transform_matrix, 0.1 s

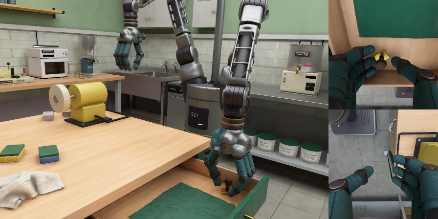R 428 -352 1174, 0 0 -100, 100 0 0, 56, tips 0 -44 232, 37 41 235, 0 41 235, -37 41 235. L 689 466 788, -1 1 -100, 0 -100 -1, 46, tips 0 39 232, 37 -35 234, 0 -36 234, -37 -35 234. Camera 1577 843 1308, -76 -60 -24, -63 78 4
right matrix: -0.002 1.000 -0.001 0.428 1.000 0.002 0.000 -0.352 0.000 -0.001 -1.000 1.174; gripper: 0.056; thumb: 0.000 -0.044 0.232; index: 0.037 0.041 0.235; middle: 0.000 0.041 0.235; ring: -0.037 0.041 0.235
left matrix: 1.000 0.002 -0.007 0.689 0.002 -1.000 0.008 0.466 -0.007 -0.008 -1.000 0.788; gripper: 0.046; thumb: 0.000 0.039 0.232; index: 0.037 -0.035 0.234; middle: 0.000 -0.036 0.234; ring: -0.037 -0.035 0.234

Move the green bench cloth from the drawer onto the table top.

right matrix: -0.002 1.000 -0.001 0.428 1.000 0.002 0.001 -0.352 0.001 -0.001 -1.000 1.174
left matrix: 1.000 0.002 -0.007 0.688 0.002 -1.000 0.007 0.466 -0.007 -0.007 -1.000 0.798; thumb: 0.000 0.038 0.232; index: 0.037 -0.035 0.235; ring: -0.037 -0.035 0.235
